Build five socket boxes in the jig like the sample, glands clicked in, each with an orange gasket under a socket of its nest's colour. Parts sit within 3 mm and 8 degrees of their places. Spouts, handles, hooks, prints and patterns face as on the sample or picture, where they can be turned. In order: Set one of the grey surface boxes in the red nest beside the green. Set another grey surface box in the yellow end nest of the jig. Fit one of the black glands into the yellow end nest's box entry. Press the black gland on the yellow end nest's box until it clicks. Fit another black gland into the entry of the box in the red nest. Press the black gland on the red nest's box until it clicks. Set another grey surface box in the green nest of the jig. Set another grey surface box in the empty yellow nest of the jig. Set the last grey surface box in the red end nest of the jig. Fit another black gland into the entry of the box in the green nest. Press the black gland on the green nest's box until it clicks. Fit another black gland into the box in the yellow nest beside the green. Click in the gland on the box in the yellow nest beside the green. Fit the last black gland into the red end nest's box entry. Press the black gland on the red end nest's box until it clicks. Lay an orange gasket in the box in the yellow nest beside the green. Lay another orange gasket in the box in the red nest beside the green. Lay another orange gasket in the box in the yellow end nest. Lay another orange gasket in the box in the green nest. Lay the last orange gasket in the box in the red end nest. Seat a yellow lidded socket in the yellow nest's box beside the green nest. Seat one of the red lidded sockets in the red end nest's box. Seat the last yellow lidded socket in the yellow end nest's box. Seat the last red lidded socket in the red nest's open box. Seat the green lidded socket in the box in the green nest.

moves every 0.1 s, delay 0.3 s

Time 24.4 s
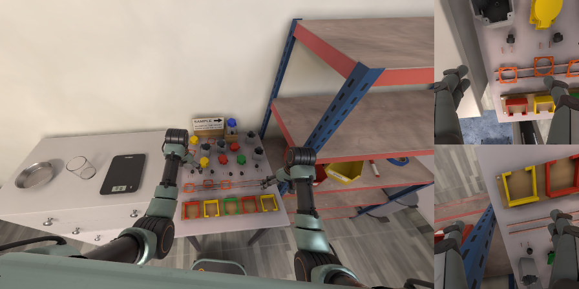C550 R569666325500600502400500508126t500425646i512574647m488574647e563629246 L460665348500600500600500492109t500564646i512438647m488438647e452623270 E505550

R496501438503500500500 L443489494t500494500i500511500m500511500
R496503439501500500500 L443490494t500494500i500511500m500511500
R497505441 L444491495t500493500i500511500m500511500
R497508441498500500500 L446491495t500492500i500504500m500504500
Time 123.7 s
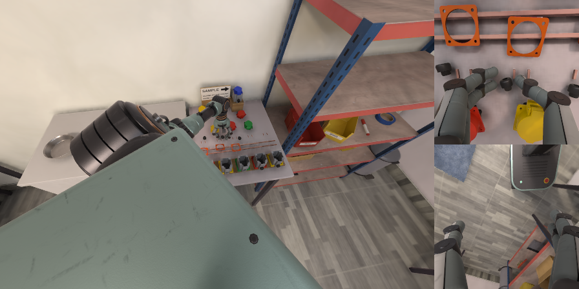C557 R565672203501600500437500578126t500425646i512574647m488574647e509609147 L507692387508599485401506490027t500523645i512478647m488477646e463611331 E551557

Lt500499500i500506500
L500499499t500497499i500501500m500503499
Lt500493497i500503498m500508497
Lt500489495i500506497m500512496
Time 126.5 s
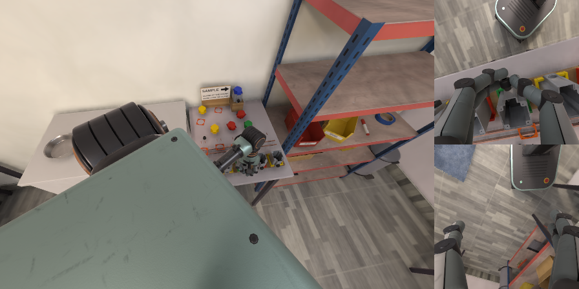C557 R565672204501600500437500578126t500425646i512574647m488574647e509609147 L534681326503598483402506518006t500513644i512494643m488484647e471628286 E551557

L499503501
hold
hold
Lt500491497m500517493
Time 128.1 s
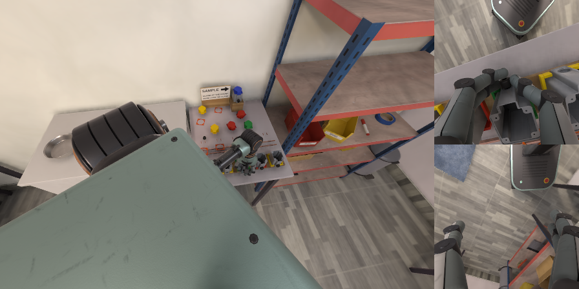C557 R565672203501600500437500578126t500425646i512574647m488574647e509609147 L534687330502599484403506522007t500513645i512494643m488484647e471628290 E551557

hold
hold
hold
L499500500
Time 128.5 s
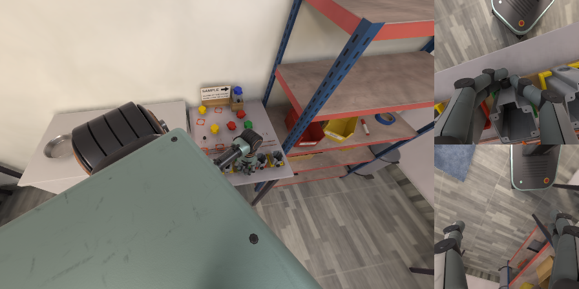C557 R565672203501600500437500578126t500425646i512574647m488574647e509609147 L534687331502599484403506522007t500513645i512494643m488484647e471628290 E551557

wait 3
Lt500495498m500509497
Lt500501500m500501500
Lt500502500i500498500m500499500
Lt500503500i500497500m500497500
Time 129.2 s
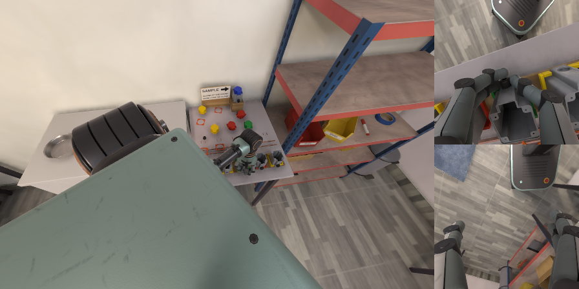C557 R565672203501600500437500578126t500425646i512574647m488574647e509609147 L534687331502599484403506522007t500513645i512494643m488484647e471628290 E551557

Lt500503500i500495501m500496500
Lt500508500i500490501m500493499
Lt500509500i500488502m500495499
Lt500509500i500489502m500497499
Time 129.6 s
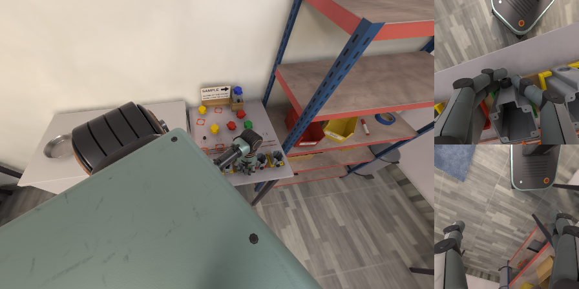C557 R565672203501600500437500578126t500425646i512574647m488574647e509609147 L534687331502599484403506522013t500516645i512492644m488481648e471628290 E551557

Lt500504500
Lt500500501i500496501
L500500498500498500500t500499500
L501499495501493501500t500499500
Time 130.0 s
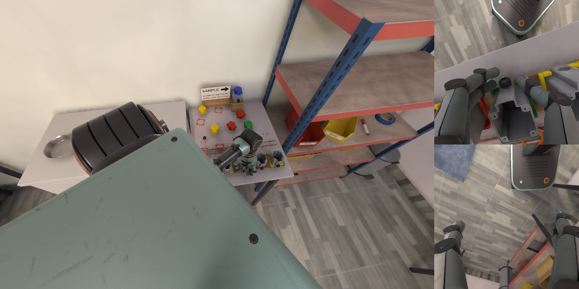C557 R565672203501600500437500578126t500425646i512574647m488574647e509609147 L534687331502599484403506522030t500525645i512480646m488477647e471628290 E551557

L500499490501487502500
L497500485500482503500
L495500485500480503500
L494500489501483502500
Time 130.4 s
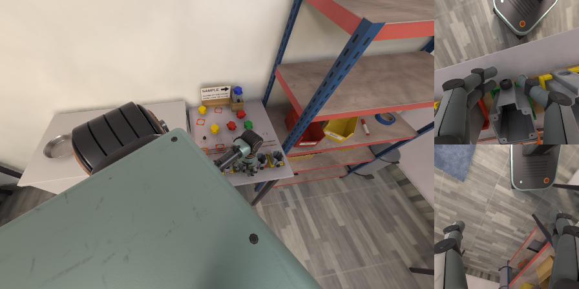C557 R565672203501600500437500578126t500425646i512574647m488574647e509609147 L534687329502599485401504512030t500524645i512478646m488477647e471628287 E551557

L492501495501488502500
L491501500500493501500
L492500505
L495500509
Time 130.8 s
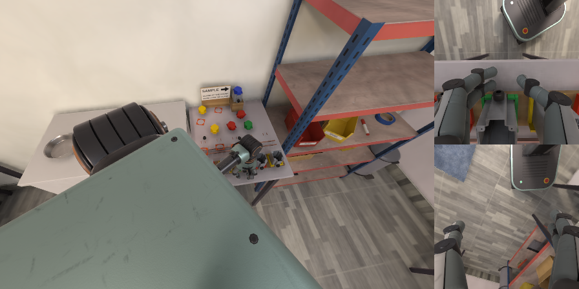C557 R565672204501600500437500578126t500425646i512574647m488574647e509609147 L532688324502599487401500487030t500524645i512478646m488477647e469628282 E551557

L498499511
L498499513m500501500
L497500515
L497500515
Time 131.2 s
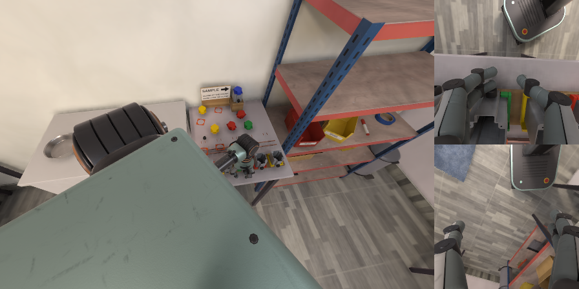C557 R565672204501600500437500578126t500425646i512574647m488574647e509609148 L530688326502599485401500485030t500524645i512478646m488476647e467628285 E551557

L497500515m500502500
hold
hold
hold
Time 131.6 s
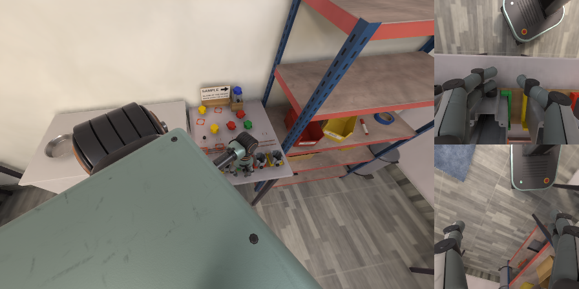C557 R565673204500600501437500578126t500425646i512574647m488574647e508609150 L529688328502599485401500486030t500524645i512478646m488476647e466628289 E551557

L499500508m500503499
L500500501
L501497494
L502491490m500503499
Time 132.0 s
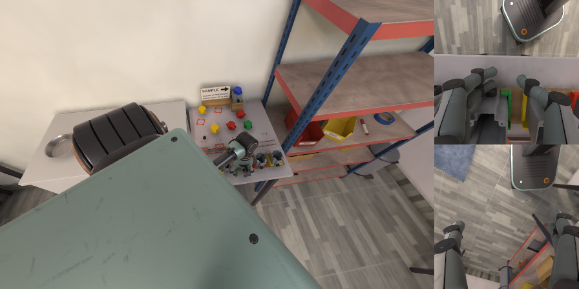C557 R565673204501600501437500578126t500425646i512574647m488574647e508609150 L529688328502599485401500487030t500524645i512478646m488476647e466628288 E551557

L502480490
L501471493500500500500m500499500
L501471500
L501474509500501499500
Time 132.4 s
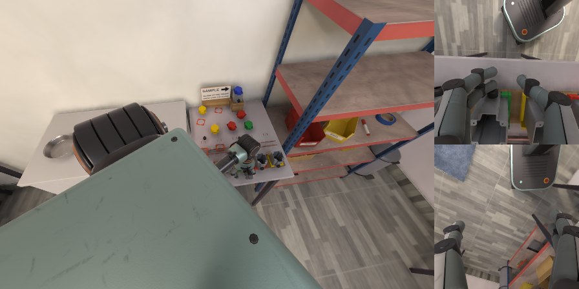C557 R565672203501600500437500578126t500425646i512574647m488574647e509609147 L530683323502599486401500485029t500524645i512478646m488479646e468628280 E551557

L501480520499502499500
L501486529
L501493537499503499500
L501497544500504499500
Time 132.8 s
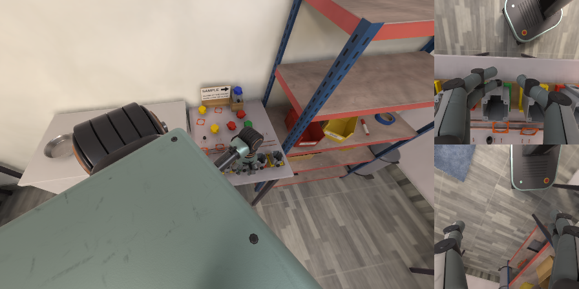C557 R565672204501600500437500578126t500425646i512574647m488574647e509609148 L531672327503599486401501486029t500524645i512478646m488477646e468628287 E551557

L501503549500504499500
L501507553500504498500
L501510555500504498500
L501512557500504498500
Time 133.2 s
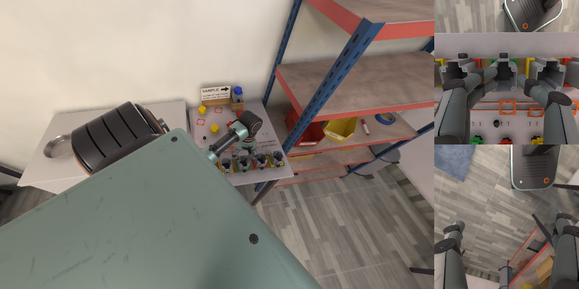C557 R565672203501600500437500578126t500425646i512574647m488574647e509609147 L531671346503599485400502491029t500524645i512478646m488477646e468625305 E551557

L501514555500504498500
L501516551500504498500
L500516541500504499500
L500514529501503499500
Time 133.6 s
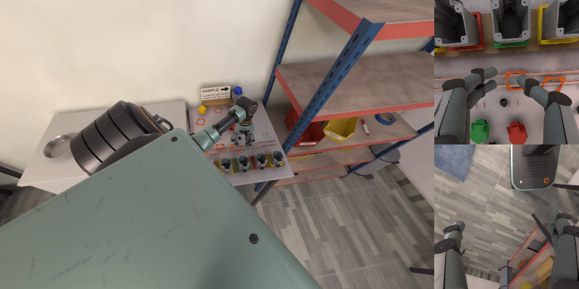C557 R565672203501600500437500578126t500425646i512574647m488574647e509609147 L532677370505599484400505498029t500524645i512478646m488477646e474617322 E551557

L500512517
L499509508
L499505503
L500502500
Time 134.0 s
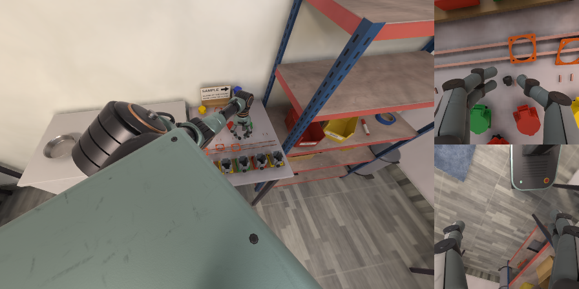C557 R565672203501600500437500578126t500425646i512574647m488574647e508609147 L532683384506598483400506502029t500524645i512478646m488477646e483609331 E551557

L500501499
hold
hold
hold
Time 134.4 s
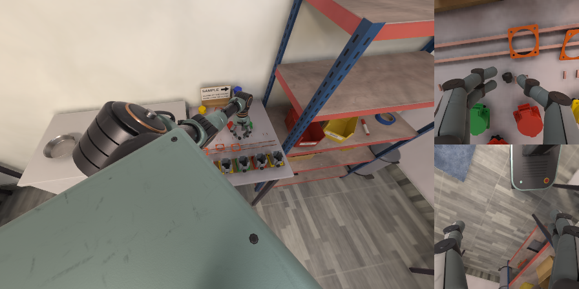C557 R565672203501600500437500578126t500425646i512574647m488574647e508609147 L532685386506599484400506502029t500524645i512478646m488477646e484607332 E551557

hold
hold
L500498498
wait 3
L500505498
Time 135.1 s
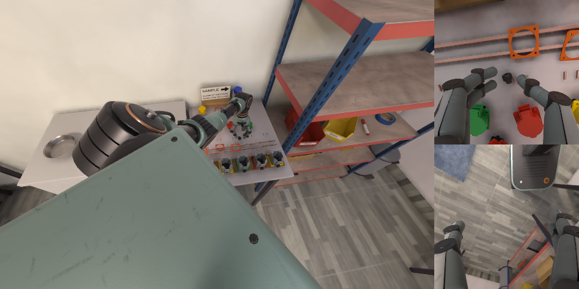C557 R565672203501600500437500578126t500425646i512574647m488574647e508609147 L532685385506599484400506502029t500524645i512478646m488477646e484608332 E551557

L500512498
L500513499
L499511499
L499508499
L499503499
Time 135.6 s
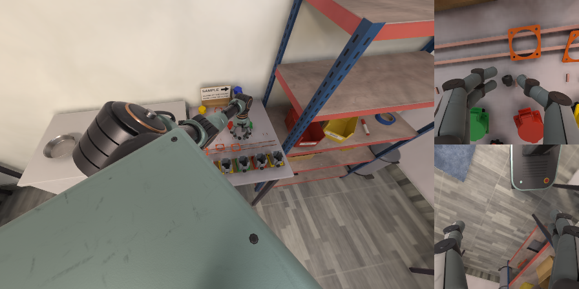C557 R565672203501600500437500578126t500425646i512574647m488574647e508609147 L533689385506598484400506502029t500524645i512478646m488477646e486607332 E551557

hold
L499500499
hold
hold
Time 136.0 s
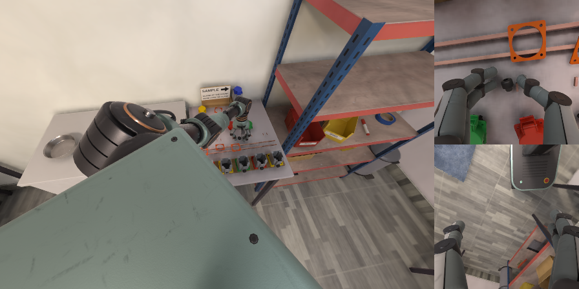C557 R565672203501600500437500578126t500425646i512574647m488574647e508609147 L532692385506599484400506502029t500524645i512478646m488477646e487606332 E551557

Lt500496500i500503500m500503500
Lt500489500i500510500m500511500
Lt500497499i500502500m500502500
Lt500498500i500501500m500502500
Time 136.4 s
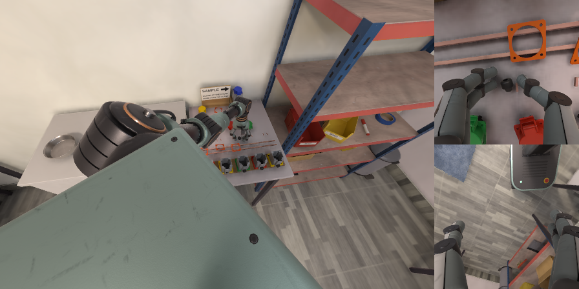C557 R565672203501600500437500578126t500425646i512574647m488574647e508609147 L532692385506599484400506502028t500524645i512478646m488478646e488606333 E551557

Lt500496500i500504500m500505500
Lt500496500i500504500m500505500
Lt500495500i500504500m500505500
Lt500498499i500501500m500502499
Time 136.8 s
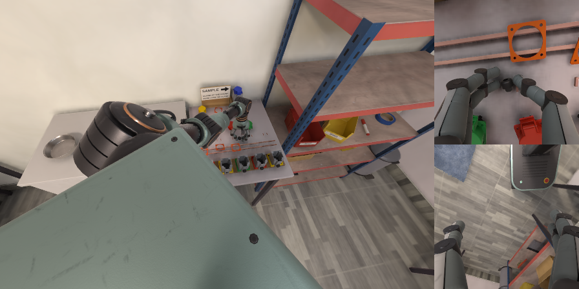C557 R565672203501600500437500578126t500425646i512574647m488574647e508609147 L532692385506599484400506502018t500518645i512483646m488483647e488606333 E551557

Lt500493497i500504498m500506497
Lt500489495i500507497m500510496
L499498499t500488495i500507497m500511496
L500492499i500505498m500512496
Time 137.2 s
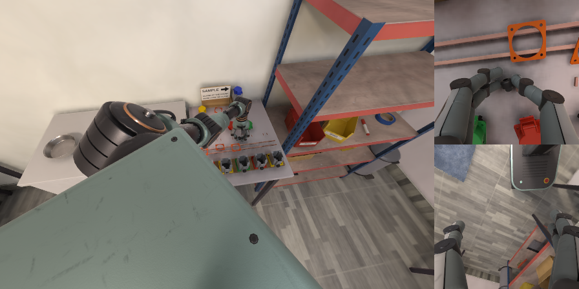C557 R565672203501600500437500578126t500425646i512574647m488574647e508609147 L532692385506599484400506502012t500515645i512487646m488484647e488606333 E551557

L499487498m500513495
L497485493500501500500m500514495
L495485484t500491497i500501500
L493483473500502500500
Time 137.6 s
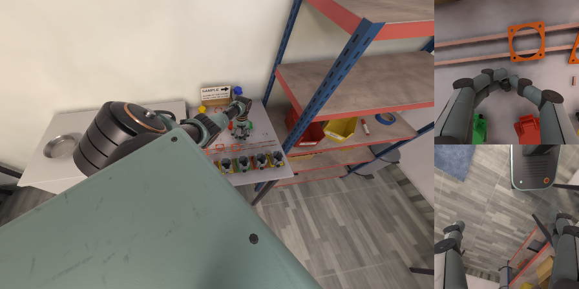C557 R565672203501600500437500578126t500425646i512574647m488574647e508609147 L532690385506599484400506502007t500512644i512493643m488483647e486607332 E551557

L490482465500503500500
L488481459500503500500
L487478452499504499500
L486477448499504499500
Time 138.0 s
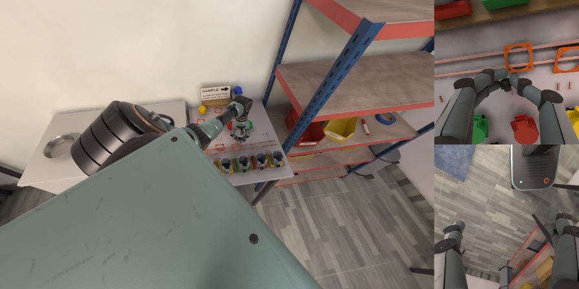C557 R565672203500600500437500578126t500425646i512574647m488574647e508609147 L529683375505599484400506505006t500513645i512494643m488484647e475615324 E551557

L485477446500504500500
L484478445500504500500
L484481446499504500500
L486486450499504500500
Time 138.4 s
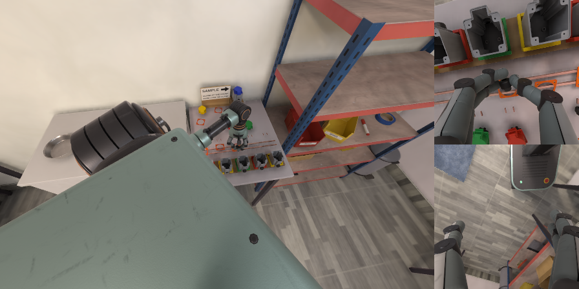C557 R565672203501600500437500578126t500425646i512574647m488574647e509609147 L524674353505599484401506510006t500512645i512494643m488484647e460622312 E551557

L488493458499504500500
L489501466499503500500
L490508473
L491514479500502500500
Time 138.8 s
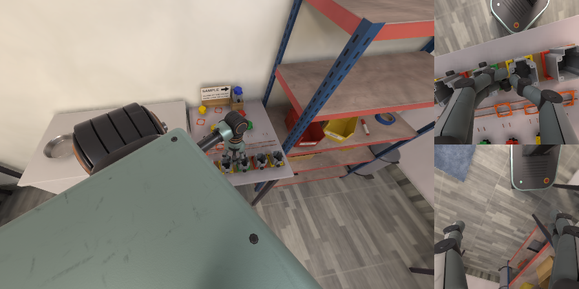C557 R565672203501600500437500578126t500425646i512574647m488574647e509609147 L517668332504599484402507516006t500512645i512494643m488483647e450625298 E551557

L492521485m500515494
L494526492
L496530498
L497527502500501500500
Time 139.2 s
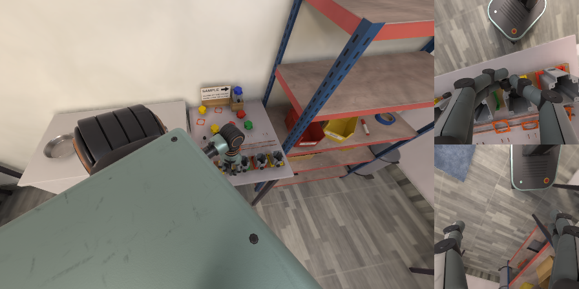C557 R565672204501600500437500578126t500425646i512574647m488574647e509609147 L513674322503599484402507519006t500512645i512494643m488484647e447626287 E551557

L498519503
L499511502
L500505501500500500500
L500502501
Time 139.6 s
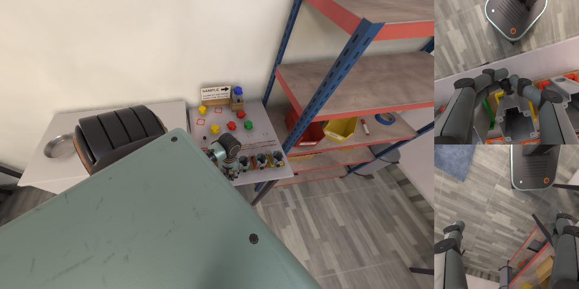C557 R565672203501600500437500578126t500425646i512574647m488574647e509609147 L512685322503599483402506520006t500513645i512494643m488484647e446626285 E551557

hold
L500500500
hold
hold
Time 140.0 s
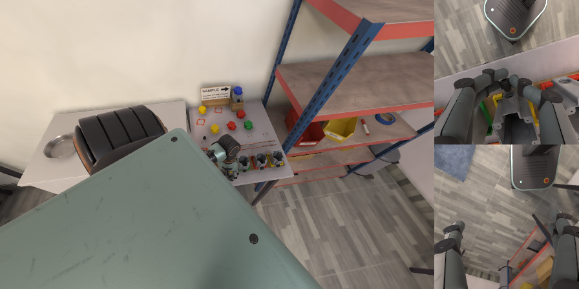C557 R565672203501600500437500578126t500425646i512574647m488574647e509609147 L512687323503599483402506520006t500513645i512494643m488484647e447626285 E551557

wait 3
L500500500
hold
hold
L499499503500503500500
L499499506501505500500
L498500508501504500500
L498500508
L499499506
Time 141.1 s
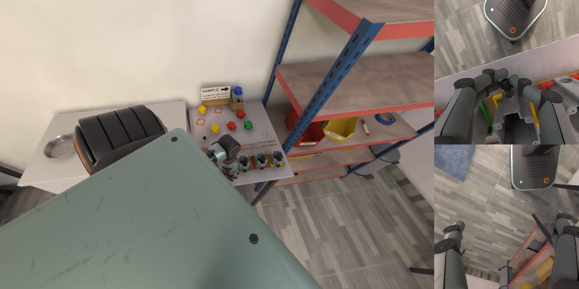C557 R565672204501600500437500578126t500425646i512574647m488574647e509609147 L512687324502599483403506523006t500513645i512494643m488484647e447626286 E551557

L499499503t500492497m500516494
hold
L500500500
hold
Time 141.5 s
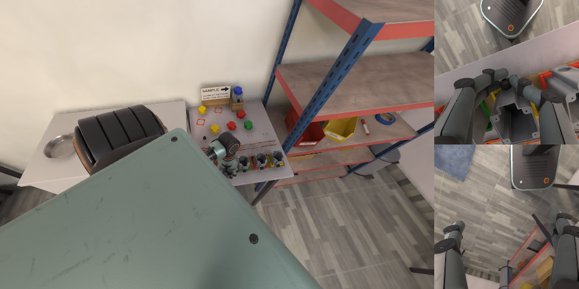C557 R565672203501600500437500578126t500425646i512574647m488574647e509609147 L511687327502599484403506525006t500513645i512494643m488484647e446626289 E551557

hold
Lt500494497m500512495
Lt500498499m500504499
Lt500501500i500499500m500499500
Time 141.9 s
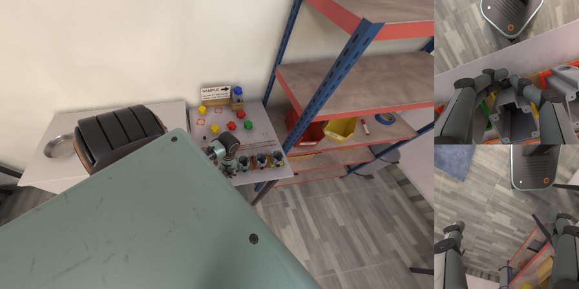C557 R565672204501600500437500578126t500425646i512574647m488574647e509609147 L511687327502599484403506525006t500513645i512494643m488484647e447626289 E551557

Lt500502500i500498500m500498500
Lt500503500i500496500m500497500
Lt500504500i500495501m500496500
Lt500509500i500488502m500493499
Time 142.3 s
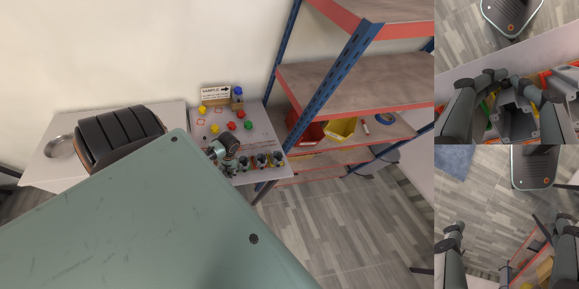C557 R565672203501600500437500578126t500425646i512574647m488574647e509609147 L511687327502599484403506525010t500515645i512494643m488482647e447626289 E551557

Lt500510500i500488502m500496499
Li500490502
Lt500502500i500494502
L500499499500499500500m500501500
